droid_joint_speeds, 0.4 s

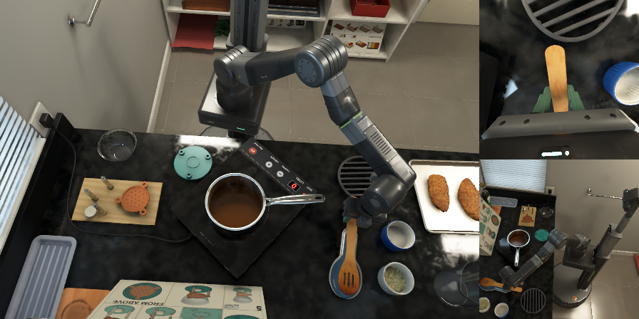R joints -54 56 51 0 73 -126, 498 498 56, 0 0 -100, -1 100 0, 32. Torso joints 478. Base. Camera 868 199 1010, -45 -9 -89, -24 97 3

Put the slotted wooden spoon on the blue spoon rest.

[-0.01, 0.07, 0.04, 0.00, -0.11, 0.01, 0.99, 0.000, 0.000, 0.000, 0.000]
